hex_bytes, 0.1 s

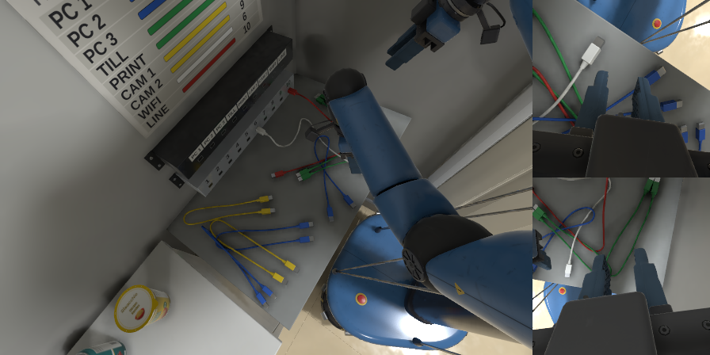R 239 408 476, -46 88 14, 29 0 96, 28. L 162 571 298, 26 94 -24, -24 -17 -95, 28. Base. Camera 1464, -11 90 43, 99 13 0

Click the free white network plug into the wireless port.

800800800800800800B447ED74985078280E935B33800800800
